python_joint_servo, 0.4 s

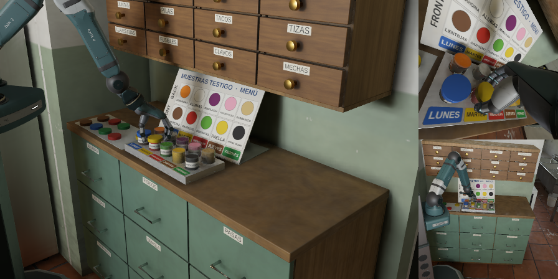R joints -29 37 120 -13 -2, 506 264 918, 0 -3 -100, 86 51 -1, 56, tips 15 10 124, 22 81 125, 3 81 125. Torso joints 707. Base. Camera 1117 -1047 1500, -28 88 -38, 95 30 0
arm.servo_j([-0.508, 0.646, 2.094, -0.235, -0.039])
arm.gripper.move(0.056)
arm.move_thumb(0.015, 0.010, 0.124)
arm.move_index(0.022, 0.081, 0.125)
arm.move_middle(0.003, 0.081, 0.125)
torso.move(0.707)
base.move(0.000, 0.000, 0.000)

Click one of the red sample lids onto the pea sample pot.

arm.servo_j([-0.519, 0.581, 2.115, -0.191, -0.041])
arm.gripper.move(0.057)
arm.move_thumb(0.015, 0.011, 0.124)
arm.move_index(0.022, 0.083, 0.126)
arm.move_middle(0.004, 0.083, 0.126)
